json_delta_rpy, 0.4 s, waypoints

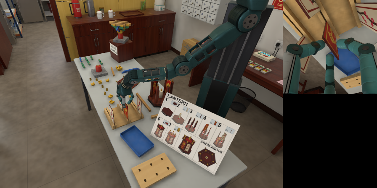R 372 -475 155, 0 0 -100, -1 100 0, 29, tips 0 -20 152, 21 12 152, -20 12 152. Base. Camera 1018 44 896, -67 -41 -62, -54 84 2

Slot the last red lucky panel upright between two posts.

{"arm": {"position": {"x": 0.0, "y": -0.2, "z": -3.1}, "rotation": {"roll": -0.2, "pitch": -0.1, "yaw": 0.0}, "grip": 0.11, "thumb": {"thumb_x": 0.0, "thumb_y": 8.2, "thumb_z": 0.0}, "index": {"index_x": -4.8, "index_y": -3.0, "index_z": 0.0}, "middle": {"middle_x": 5.2, "middle_y": -2.7, "middle_z": 0.0}}, "base": {"forward": -0.1, "left": 0.0, "turn_left": 0.0}}
